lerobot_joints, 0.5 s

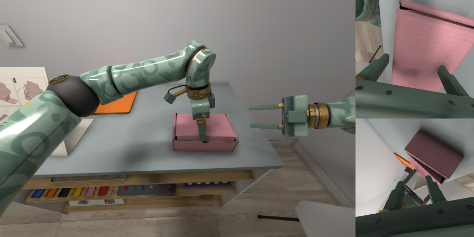R joints -45 101 51 116 -36 39 -137, 517 -231 133, 34 85 -41, -68 -7 -73, 45. L joints 105 6 -80 83 -121 112 -47, 504 -58 96, -9 -16 -98, 100 3 -9, 103. Torso joints 193. Base. Head 3 44. Camera 215 4 408, 71 4 -70, 6 -100 0
{"right_j1.pos": -45.4, "right_j2.pos": 101.1, "right_j3.pos": 51.3, "right_j4.pos": 115.5, "right_j5.pos": -35.9, "right_j6.pos": 39.4, "right_j7.pos": -137.1, "right_grip.pos": 41, "left_j1.pos": 105.2, "left_j2.pos": 6.2, "left_j3.pos": -80.3, "left_j4.pos": 83.1, "left_j5.pos": -120.7, "left_j6.pos": 111.6, "left_j7.pos": -46.6, "left_grip.pos": 94, "t1.pos": 192.7, "forward.pos": 0.0, "left.pos": 0.0, "turn_left.pos": 0.0, "pan.pos": 3.3, "tilt.pos": 44.4}

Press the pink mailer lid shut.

{"right_j1.pos": -45.4, "right_j2.pos": 101.1, "right_j3.pos": 51.4, "right_j4.pos": 115.4, "right_j5.pos": -35.8, "right_j6.pos": 39.4, "right_j7.pos": -137.2, "right_grip.pos": 41, "left_j1.pos": 105.7, "left_j2.pos": 3.3, "left_j3.pos": -82.4, "left_j4.pos": 76.0, "left_j5.pos": -117.4, "left_j6.pos": 114.9, "left_j7.pos": -51.9, "left_grip.pos": 96, "t1.pos": 192.5, "forward.pos": 0.0, "left.pos": 0.0, "turn_left.pos": 0.0, "pan.pos": 3.3, "tilt.pos": 44.4}
